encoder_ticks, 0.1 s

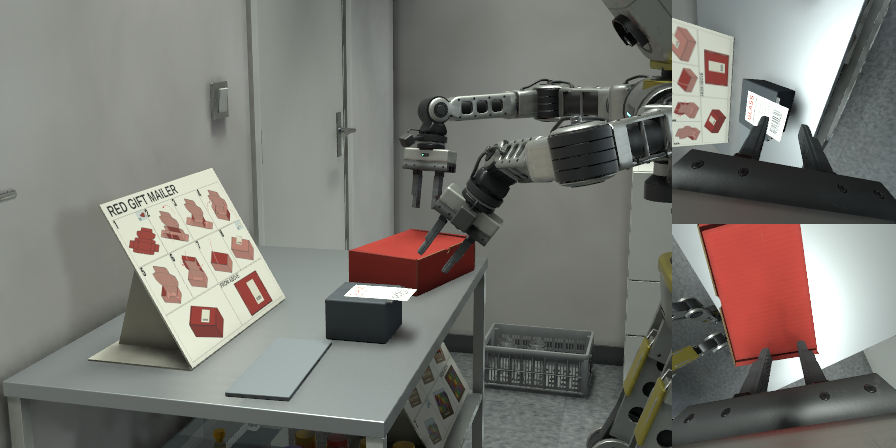R joints 86 52 -88 84 95 -79 -38, 517 -270 967, 7 20 -98, 93 -36 0, 36. L joints 87 60 -101 130 46 -68 -15, 447 195 958, 58 -6 -81, -81 9 -58, 42. Torso joints 437. Base. Camera 284 1825 1355, 20 -96 -20, -98 -20 -2
3030,2645,1046,3007,3133,1146,1617,36,3042,2727,896,3526,2567,1273,1875,42,437,0,0,2048

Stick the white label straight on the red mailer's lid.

3029,2648,1046,3009,3128,1150,1641,36,2961,2821,872,3558,2310,1373,1939,42,437,0,0,2048
